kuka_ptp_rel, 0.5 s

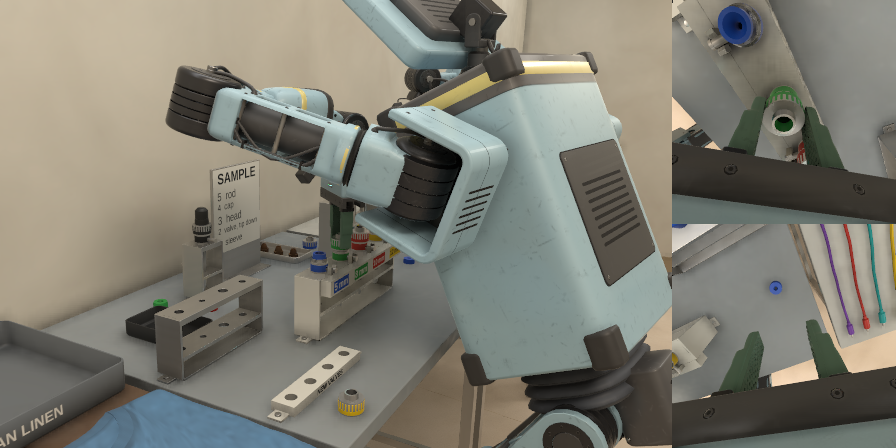R joints 135 64 -90 118 -75 100 -125, 423 -310 244, 0 0 -100, 0 -100 0, 44. L joints 136 30 -101 133 101 -78 162, 330 92 160, 0 1 -100, 88 -47 0, 37. Torso joints 404. Base. Camera -419 1001 501, 62 -74 -26, -76 -65 2

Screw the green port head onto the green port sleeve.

R: PTP_REL {A1 0.30, A2 -0.02, A3 0.18, A4 0.00, A5 0.21, A6 0.24, A7 0.09}
L: PTP_REL {A1 -2.49, A2 0.60, A3 2.89, A4 0.25, A5 -0.80, A6 -2.45, A7 -45.62}
L: GRIP(29.8)
SET_torso({t1 -1.7})
